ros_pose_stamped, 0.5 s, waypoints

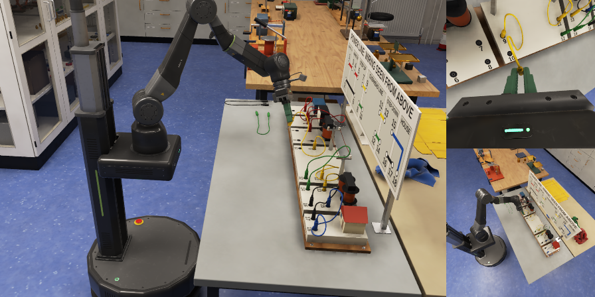R 626 4 157, 27 -44 -86, -28 -89 37, 11. Base. Camera 453 -1514 854, -5 87 -49, 100 7 2
pose: {position: {x: 0.6259, y: 0.0043, z: 0.1572}, orientation: {x: 0.957, y: -0.110, z: 0.166, w: 0.210}}
gripper: {position: 0.0107}
base: {forward: 0.0000, left: 0.0000, turn_left: 0.000}

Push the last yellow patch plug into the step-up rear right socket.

pose: {position: {x: 0.7183, y: 0.0503, z: 0.1324}, orientation: {x: 0.916, y: -0.189, z: 0.342, w: 0.086}}
gripper: {position: 0.0004}
base: {forward: 0.0000, left: -0.0001, turn_left: 0.000}
